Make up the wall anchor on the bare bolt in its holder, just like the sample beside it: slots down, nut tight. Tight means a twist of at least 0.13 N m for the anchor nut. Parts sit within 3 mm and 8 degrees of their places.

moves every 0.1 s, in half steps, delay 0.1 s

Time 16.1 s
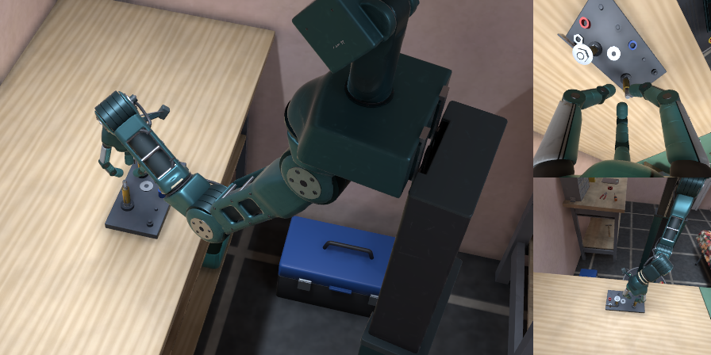C549 R447824537500600500499500400024t500480653i518510653m482510652e494800486

R537494582500576500500
R537496582500576500500
R536506580502578499500
R534520574502576499500
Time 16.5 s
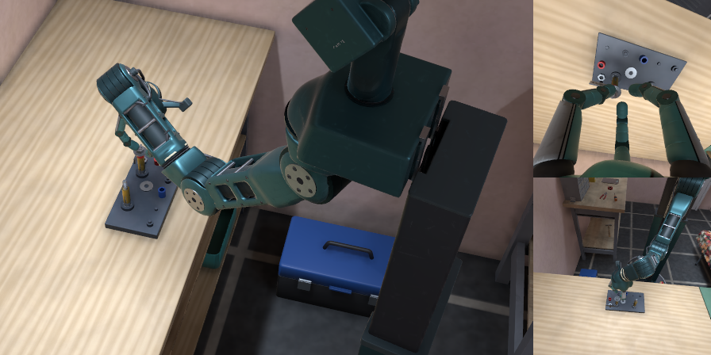C549 R454823554500600500448500415024t500480653i518510653m482510652e491793497

R527542562502576499500
R521560549500576500500
R513568528500568500500
R508560514503556500500
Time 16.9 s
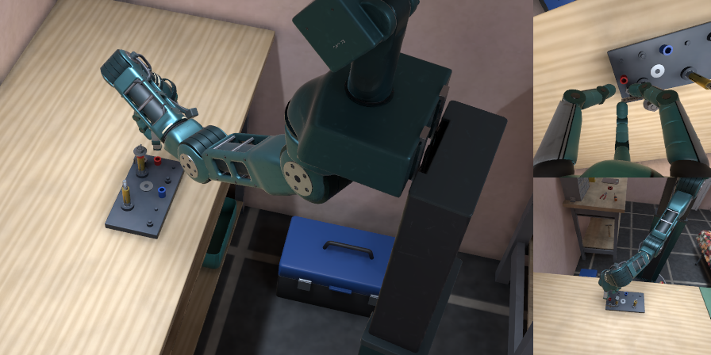C549 R460833566500600499411500453024t500480653i518510653m482510652e489782508

R502536503503532500500
R500512500
R499500498500502500500
hold
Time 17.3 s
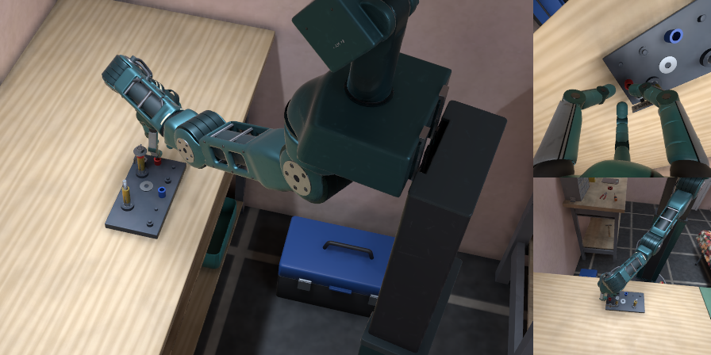C549 R460839566500600501404500472024t500480653i518510653m482510652e487776512

R500500500
R500504500
R496518495
R492534489
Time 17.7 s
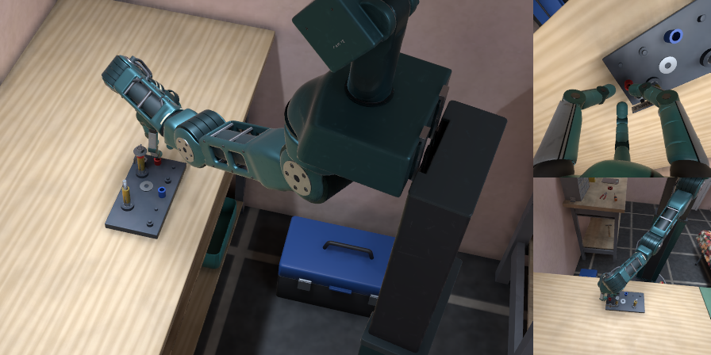C549 R460840566500600500404500472024t500480653i518510653m482510652e487776512

R489540485498498501500
R492534489
R495520494
R498510497
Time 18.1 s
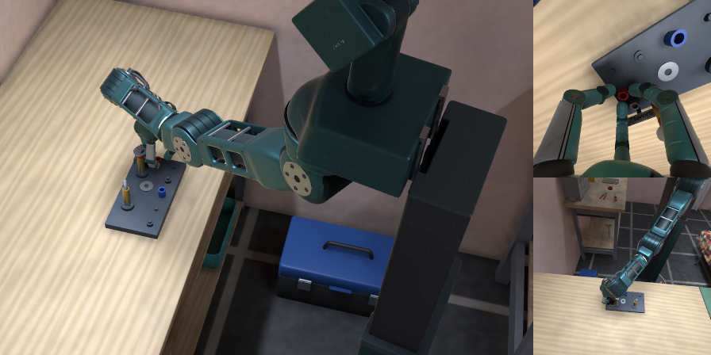C549 R459847564500600499404500471024t500480653i518510653m482510652e486775512

hold
hold
hold
Rt500505500i495497500m504498501
R500502500
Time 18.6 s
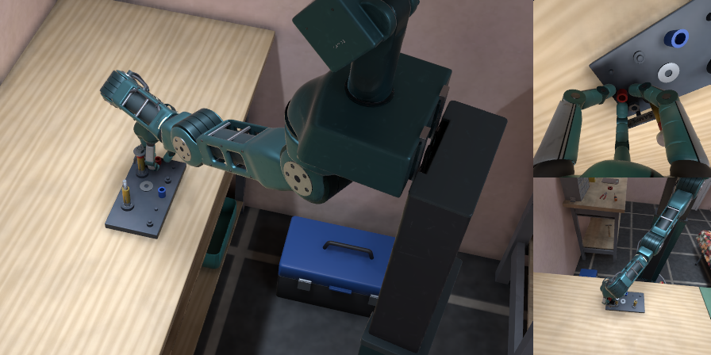C549 R459847564500600500404500471023t500480653i517510653m483510652e486775512

Rt500505500i495497500m504497500
Ri497498499m503498499
Rt500505498i494496497m507496497
Rt500508496i490494494m510494494
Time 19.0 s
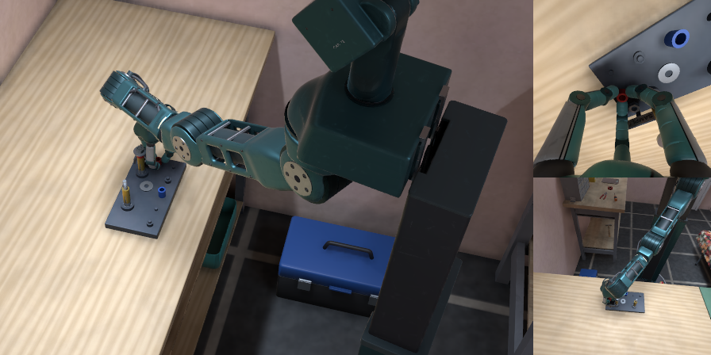C549 R459848564500600500404500471014t500485653i513507653m486508653e485775512

Rt500508495i489493493m511493493
Rm511494494
Ri490494494
Rt500507497i490494495
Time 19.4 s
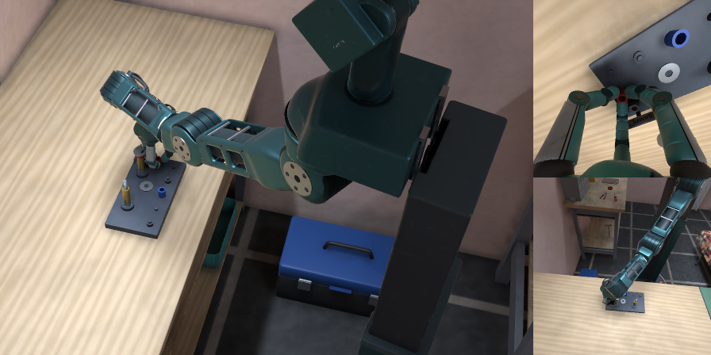C549 R459848564500600500404500471011t500486651i512507652m487507652e485775512

hold
R500490500
R500474500500496500500
R499452498500484500500
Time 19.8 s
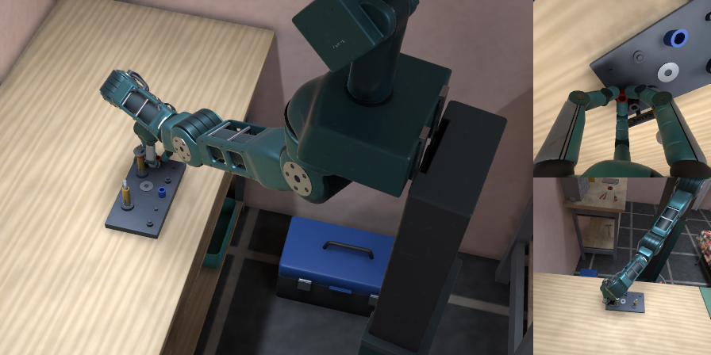C549 R459847564500600500404500471011t500486652i512507652m487507652e486775512

R498428497500468500500
R493408483500456500500
R485402462500448500500
R475418434502444499500
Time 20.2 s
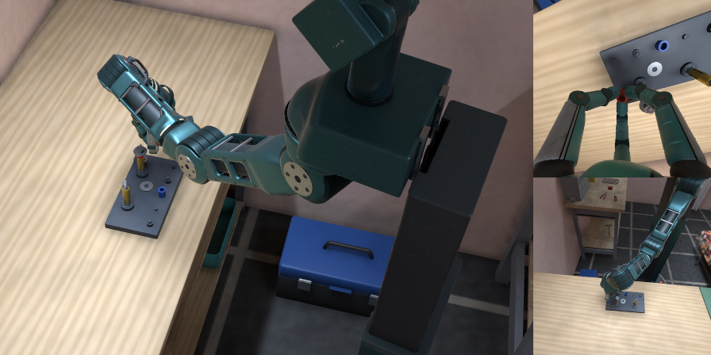C549 R458833563499600500412499453011t500487652i512507652m487507652e488782507

R463444411500440497500
R457472400499442498500
R457486400499446498500
R463494411500452500500
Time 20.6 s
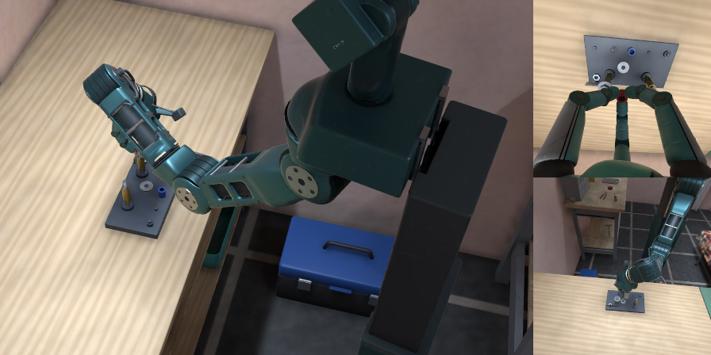C549 R450821544500600500441500420011t500487652i512507652m487507652e487790496

R470496428500462500500
R479498454498476501500
R489498478497488500500
hold
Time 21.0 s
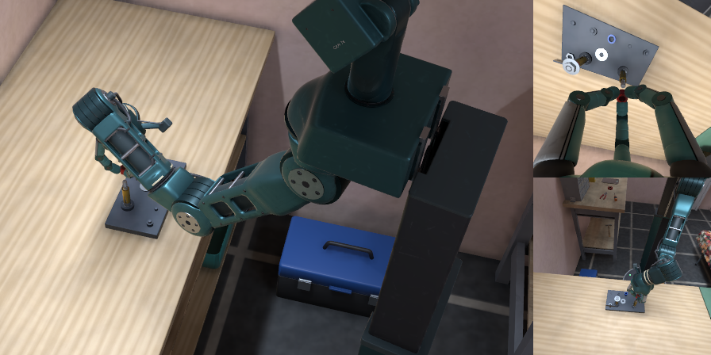C549 R444820531500600500461500408011t500487652i512507652m487507652e487795486

hold
hold
hold
R500514500
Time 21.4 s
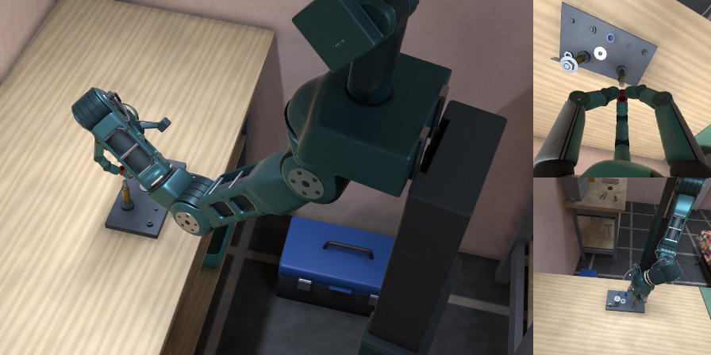C549 R444820531500600500462500408011t500487652i512507652m487507652e487795486

R501528502
R503534500
R500526500
R500518500501500502500
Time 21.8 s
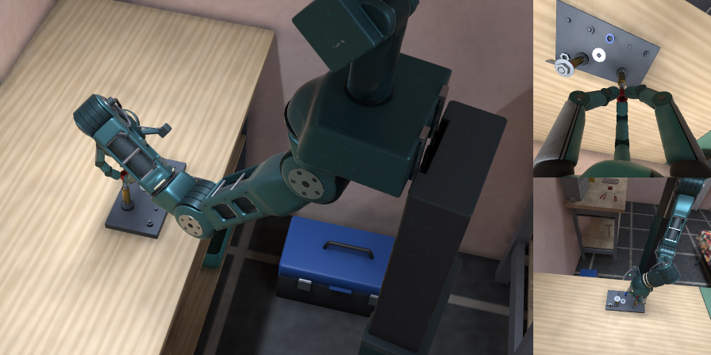C549 R444825531500600500462500408011t500487652i512507652m487507652e488796486

R500512500
R500514500
R500518500
R500524500
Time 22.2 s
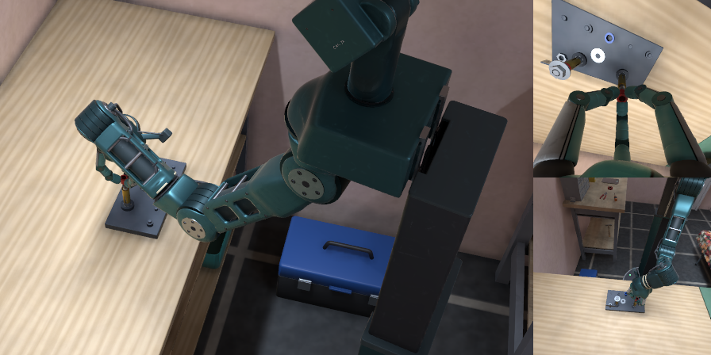C549 R444828531500600500462500408011t500487652i512507652m487507652e489797485

R502526499
R500522500
R500514500
hold
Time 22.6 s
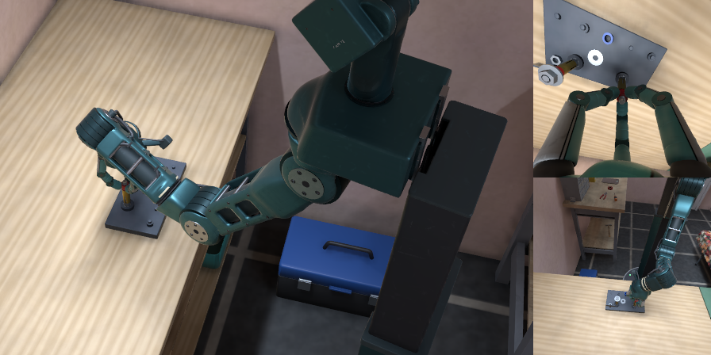C549 R444833531500600500462500408011t500487652i512507652m487507652e491799484

hold
R500500500
hold
Rt500505498i492496496m508495496
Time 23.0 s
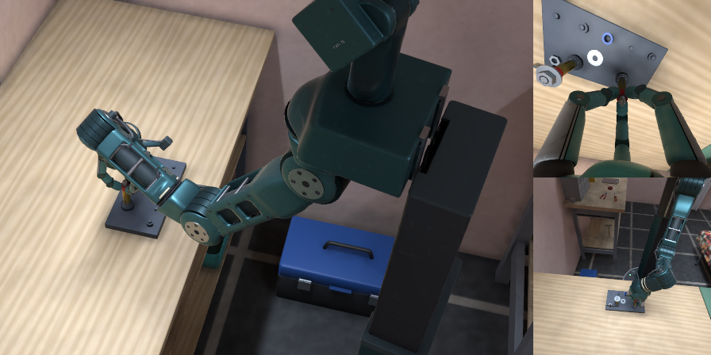C549 R444833531500600500462500408011t500487652i512507652m487507652e491799484

Rt500502500i497499499m503498499
Rt500499500i501500500m499500500
Ri501501500
Rt500498499i502501499m499501499
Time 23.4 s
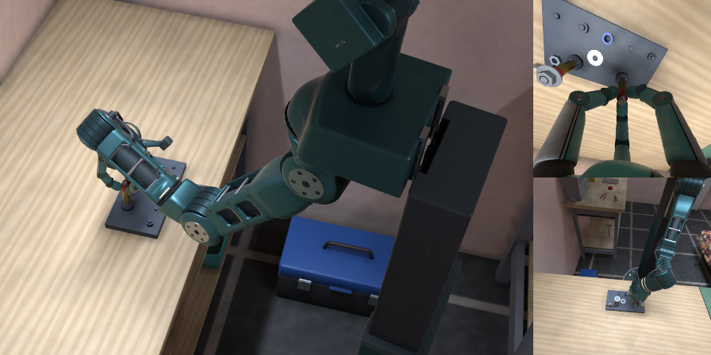C549 R444833531500600500462500408014t500485652i513507652m486508653e491799484

Rt500498500i502501500m498501500
Rt500495500i505503500m496502500
hold
hold
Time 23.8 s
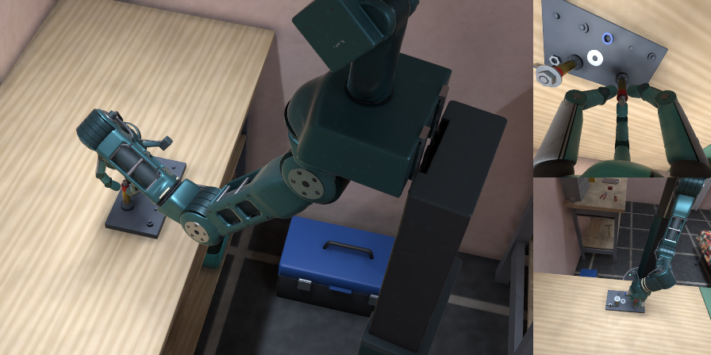C549 R444833531500600500462500408021t500481652i516509652m483510652e491799484

Rt500498500
R500498500t500499501
R500486500
R500470500
R500460500
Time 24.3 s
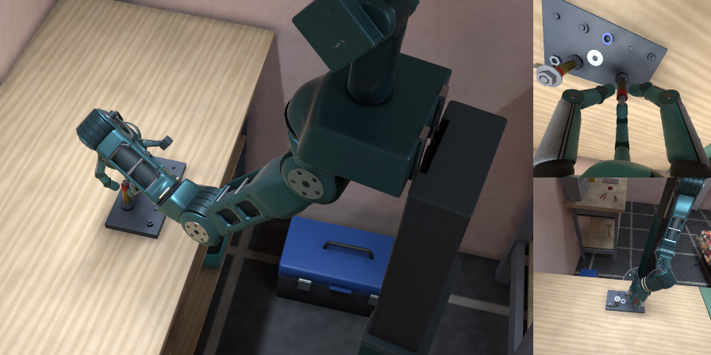C549 R444832531500600500462500408025t500479653i518511652m482511652e491799484

R500460500
R500474500
hold
R500498500
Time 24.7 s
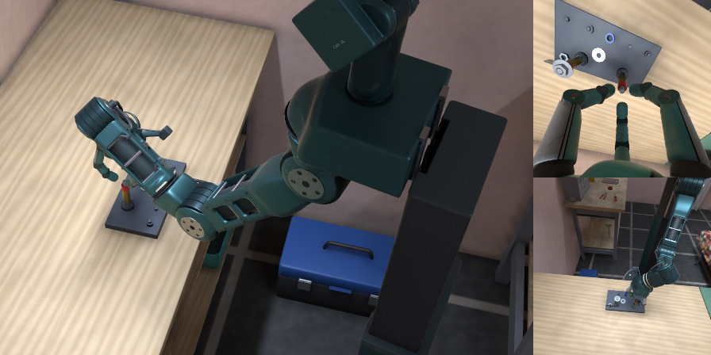C549 R444825531499600500462500408025t500479653i518511652m482511652e489797485

hold
Rt500499500
Rt500491503i508505503m492505503
Rt500471506i526515506m474515506
Rt500455503i543525503m457525503
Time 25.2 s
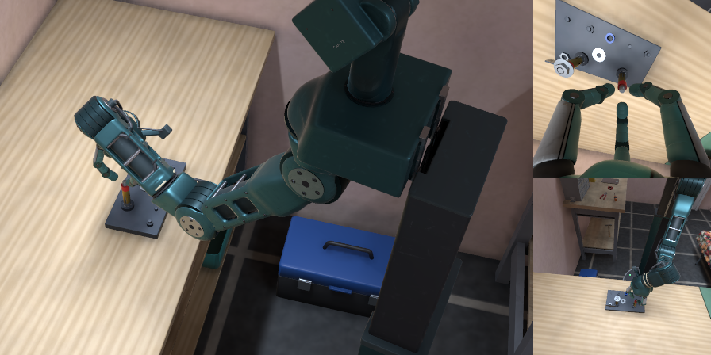C549 R444825531500600500462500408030t500476654i520511653m480512653e489797485

Rt500453497i544526497m456526497
Rt500467495i531518494m470518494
Rt500480495i515509495
hold
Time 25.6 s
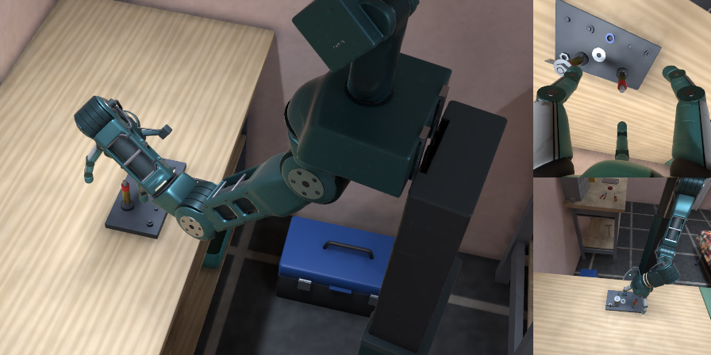C549 R444825531500600500462500408139t500423655i568539655m433539655e489797485

hold
Rt500500499
R501502502t500508500i498499500m502499500
R504506505500502500500t500513500i493496500m507496499
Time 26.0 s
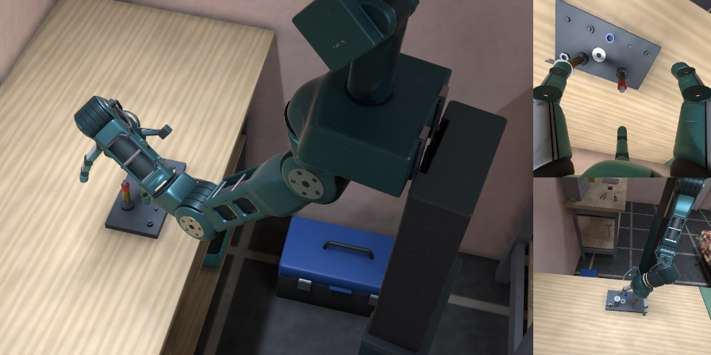C549 R444825531500600500462500408148t500414652i573542652m428542653e489797485

R507510510500504500500t500513500i490494500m509495499
R512514513500506500500t500509500i490494500m509495500
R516516518500508500500t500506500i490494500m510494500
R518520522500508500500t500504500i490494500m511494500
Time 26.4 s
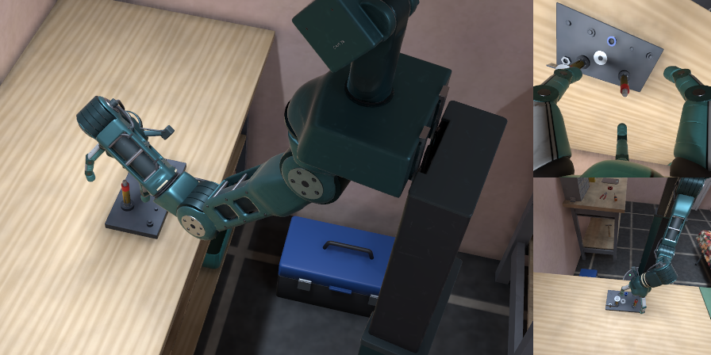C549 R446827533500600500459500409127t500430652i562536653m437536652e490797486

R520522525500508500500t500504500i490494500m510494500
R522526526500510500500t500506500i490494500m510494500
R523528528500512500500t500507500i490494500m510494500
R520526528500510500500t500508500i490494500m510494500
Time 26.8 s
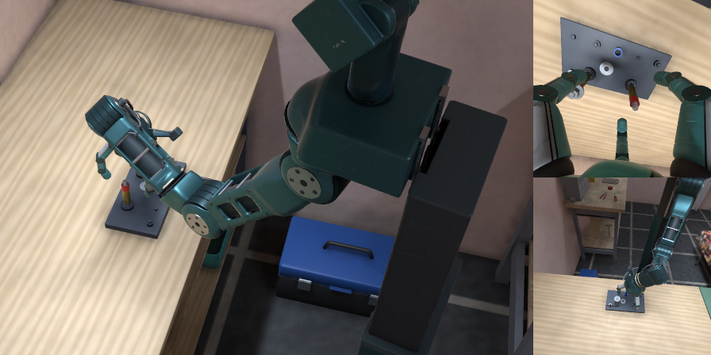C549 R450831538500600500454500411103t500436652i550529653m450529653e492798488

R516524525500508500500t500508500i490494498m510494498
R511524522502508499500t500509500i490494493m510494493
R507522520502508499500t500509500i490494488m510494489
R502520516500506500500t500510500i489494487m511494487
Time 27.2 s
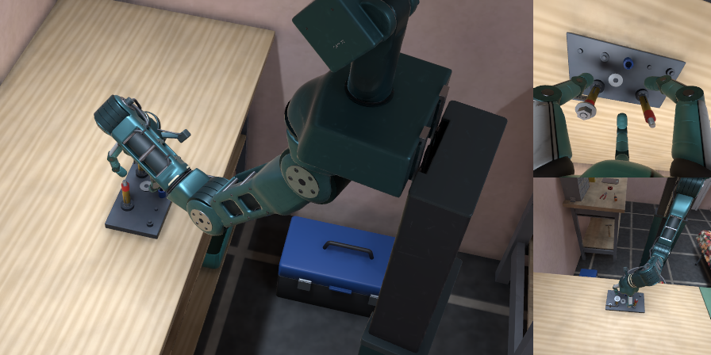C549 R453836543500600500448500415076t500446652i537521650m463521650e494798490

R498516514501504502500t500512493i490494491m510494491
Rt500512488i497498495m504497495
R500502503500502500500t500512485i498499498m502499498
Rt500511490i498499499m502499499
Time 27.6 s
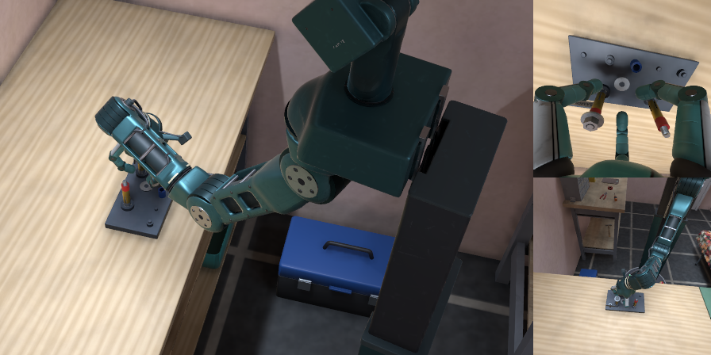C549 R453840546500600500445500416048t500462646i525515637m475515637e494798491

Rt500507497i499500500m501500500
Rt500500504i493496497m507496497
Rt500494503i498499500m501499500
Rt500500498
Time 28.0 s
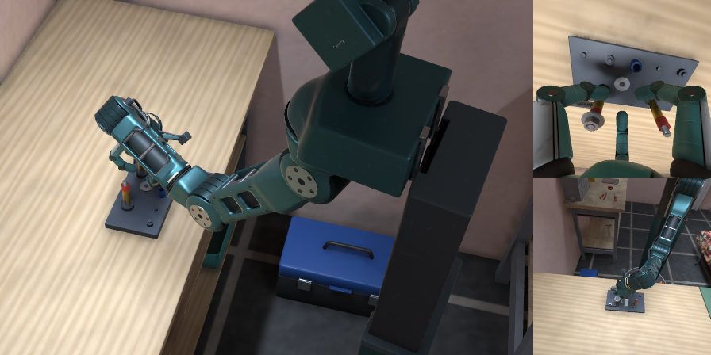C549 R453840546500600500445500417039t500472637i524514636m476514636e494797491

R500504500t500505496
R500518500t500512495i494496497m507496497
R500534500500498500500t500503499i501500500m500500501
R502544499500496500500i502501501m498501501
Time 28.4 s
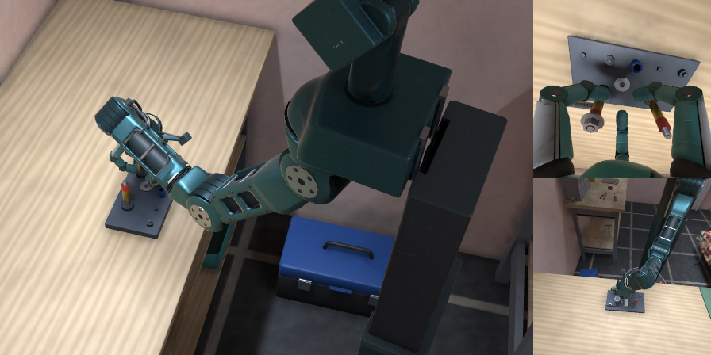C549 R453841546500600500445500417033t500474636i521512635m479512636e494798491

R502546499
R500540500
R500532500501498502500
R500518500
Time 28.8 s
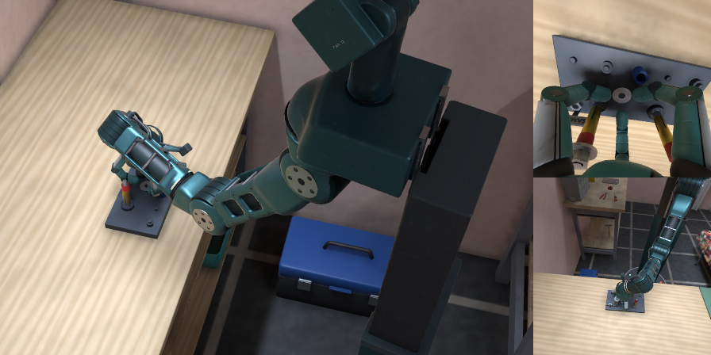C549 R453850546500600500446500416035t500474636i522513636m477513636e495799490

R500510500
hold
hold
R500502500t500503500i498499500m502499500
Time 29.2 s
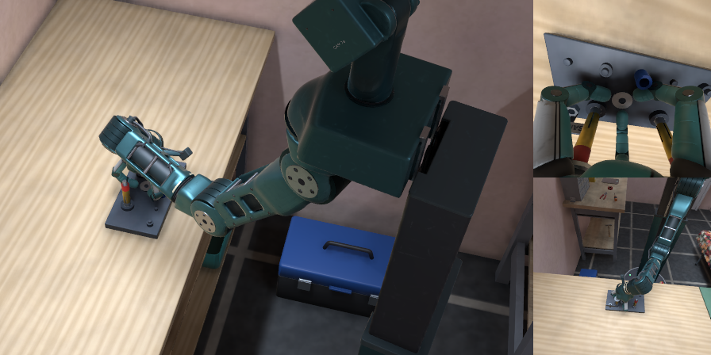C549 R453852546499600500447500415036t500474636i523513636m477513636e496799490

Rt500505500i496498500m504498500
Rt500505500
Rt500504500i496498500m504498500
Rt500503500i496498500m504498500
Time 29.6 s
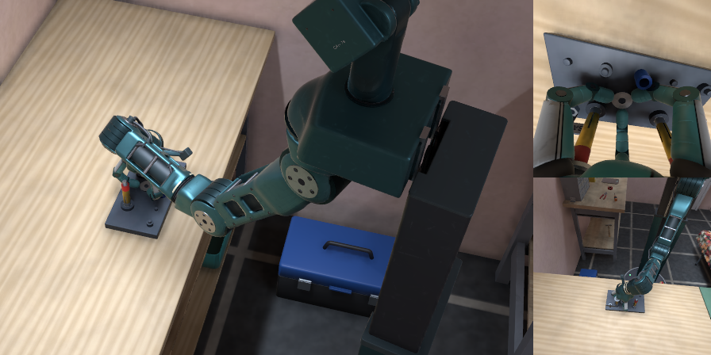C549 R453852546499600500447500415028t500479636i520511636m480511636e496799490

Rt500503500i496498500m504498500
Rt500503500i496498500m500500501
Rt500499499i499499499m501499499
Rt500501498i496498497m504498497
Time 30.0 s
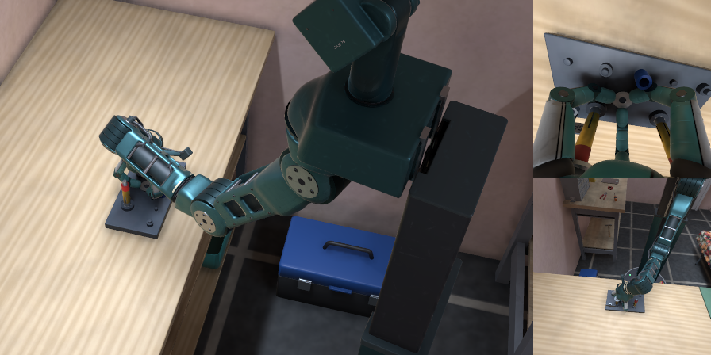C549 R453852546499600500447500415023t500481637i517510637m482510637e496799490

Rt500502498m505497497
hold
hold
R500488500
R499472498
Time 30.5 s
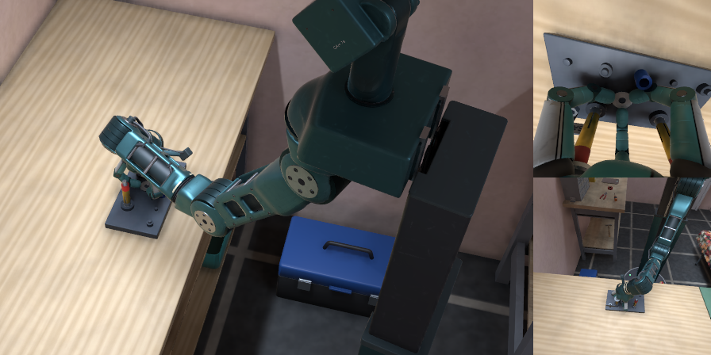C549 R453852546499600500447500415023t500480636i517510636m482510636e496799490

R494450492502496499500
R487436482502494499500
R478422466500492500500
R473416456499490498500
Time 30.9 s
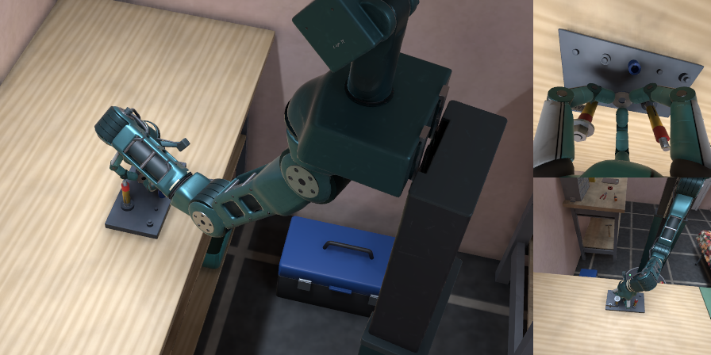C549 R452842543500600501449501414023t500480636i517510636m482510636e495799489

R470420452499490498500
R471430457499492498500
R477444465498494501500
R482458471498494501500
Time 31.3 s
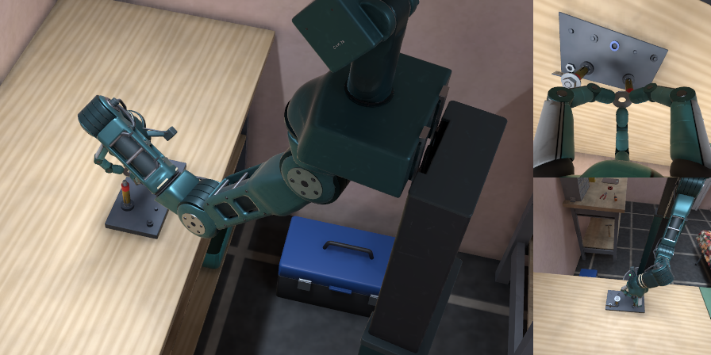C549 R447828535500600501454501411023t500480636i517510636m482510636e490797487

R491476484
hold
R500500500
hold
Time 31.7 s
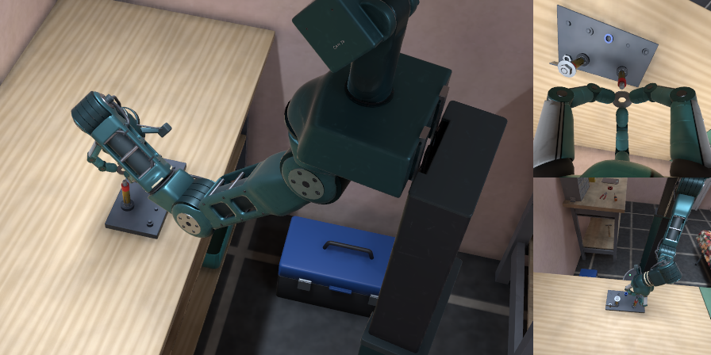C549 R444822531500600500457500410023t500480636i517510636m482510636e487795486

R500504500
R498520501
R498536501
R500540500
R500534500
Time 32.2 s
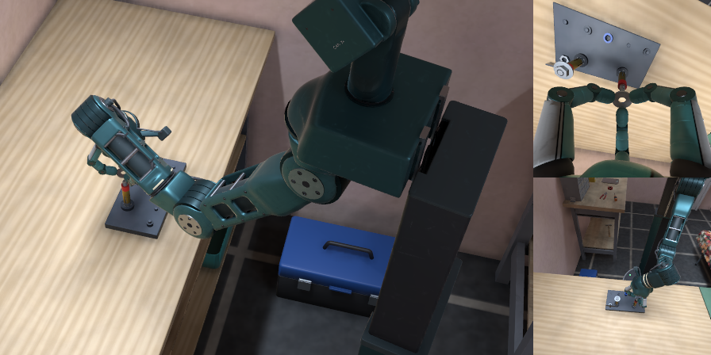C549 R444826531500600500457500410023t500480636i517510636m482510636e488796485

R500524500500500500500
R500516500
R500514500
R500514500
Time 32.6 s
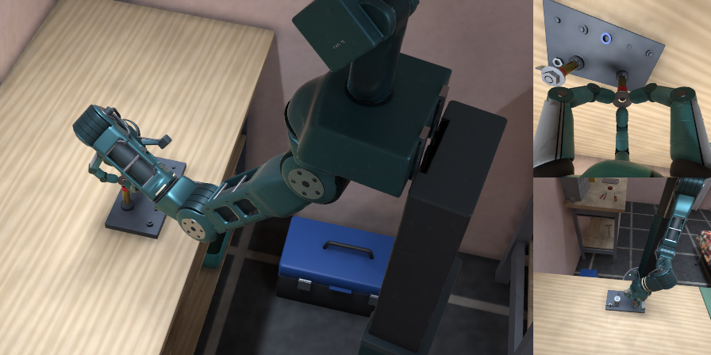C549 R444831531500600500457500410023t500480636i517510636m482510636e489798485

R500512500
R500510500
hold
hold
